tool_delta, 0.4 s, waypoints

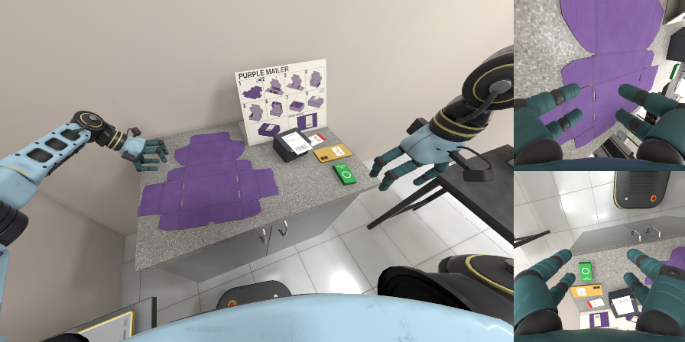R 321 320 229, 0 100 0, -99 0 -16, 69, tips 19 -43 130, 19 43 129, -19 43 129, -19 -43 129. L -341 478 410, 60 79 10, 78 -61 14, 41, tips 19 29 113, 19 -29 113, -19 -29 113, -19 29 113. Base. Camera 562, 0 79 61, 100 0 0

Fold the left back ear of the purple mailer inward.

R449533523472493462501t500500500r500500500 L503494500499501500499t500500500i500500500m500500500r500500500 B500500500
